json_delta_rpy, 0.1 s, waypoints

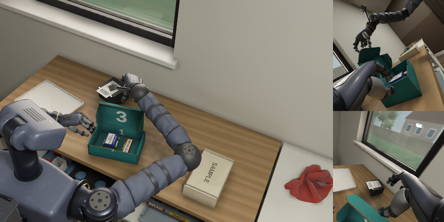R 645 -19 1071, 21 40 -89, 86 36 36, 71, tips 15 4 124, 24 89 126, 6 90 125, -10 40 66, -21 40 59. L 527 93 865, 24 -64 -73, -25 69 -68, 19, tips 15 -30 124, 23 -64 126, 7 -63 125, -10 -40 66, -21 -39 60. Base. Camera -457 -553 2160, 68 21 -70, 36 -93 8

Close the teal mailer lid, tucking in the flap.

{"right": {"position": {"x": -0.5, "y": 0.7, "z": 0.5}, "rotation": {"roll": 0.3, "pitch": -0.1, "yaw": 0.1}, "thumb": {"thumb_x": 0.0, "thumb_y": -0.3, "thumb_z": 0.0}, "index": {"index_x": -0.1, "index_y": -0.7, "index_z": 0.0}, "middle": {"middle_x": 0.0, "middle_y": 0.2, "middle_z": 0.0}, "ring": {"ring_x": 0.0, "ring_y": 0.1, "ring_z": -0.8}, "little": {"little_x": 0.2, "little_y": 0.0, "little_z": 0.1}}, "left": {"position": {"x": -1.8, "y": -1.0, "z": -0.2}, "rotation": {"roll": 0.3, "pitch": 0.3, "yaw": 0.0}, "thumb": {"thumb_x": 0.0, "thumb_y": -1.0, "thumb_z": 0.7}, "middle": {"middle_x": 0.0, "middle_y": 0.9, "middle_z": 0.0}, "ring": {"ring_x": -0.1, "ring_y": 0.1, "ring_z": -0.6}, "little": {"little_x": 0.2, "little_y": 0.0, "little_z": 0.1}}}
